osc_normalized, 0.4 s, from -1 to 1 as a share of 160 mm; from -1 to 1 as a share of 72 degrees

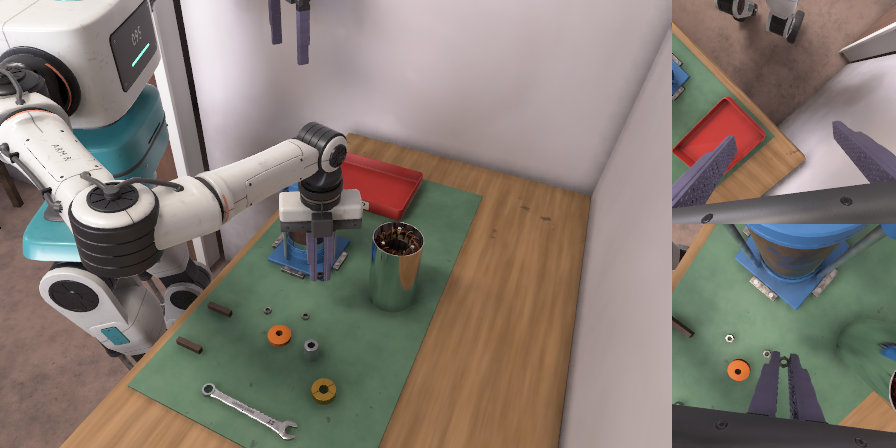R 475 -255 103, 0 0 -100, 100 9 0, 12. L 393 274 302, 0 0 -100, -50 87 0, 128. Base. Camera 484 -860 737, 2 76 -65, 100 -1 2

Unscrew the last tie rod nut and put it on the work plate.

[0.082, -0.141, -0.264, 0.001, 0.002, -0.222, 1.00, 0.000, 0.000, 0.000, 0.000, 0.000, 0.000, -1.00, 0.000, 0.000, 0.000]
